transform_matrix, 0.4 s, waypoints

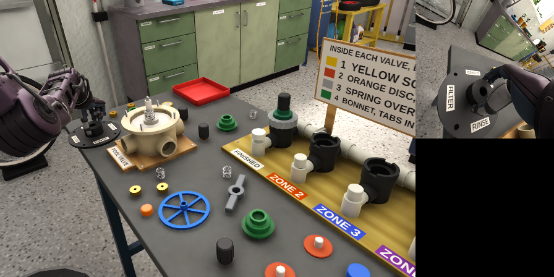R 389 -32 30, 0 0 -100, 81 59 0, 53, tips 12 6 104, 20 73 105, 5 72 105, -9 36 47, -18 35 43. Base. Camera -16 -810 471, 65 54 -53, 62 -78 -5
matrix: -0.586 0.811 0.002 0.389 0.811 0.586 0.000 -0.032 -0.001 0.001 -1.000 0.030; gripper: 0.053; thumb: 0.012 0.006 0.104; index: 0.020 0.073 0.105; middle: 0.005 0.072 0.105; ring: -0.009 0.036 0.047; little: -0.018 0.035 0.043
base: 0.000 0.000 0.000

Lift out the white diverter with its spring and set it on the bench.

matrix: -0.592 0.806 0.003 0.400 0.806 0.592 0.001 -0.075 -0.002 0.003 -1.000 0.090; gripper: 0.048; thumb: 0.013 0.004 0.105; index: 0.020 0.063 0.106; middle: 0.005 0.062 0.106; ring: -0.009 0.034 0.056; little: -0.017 0.033 0.050
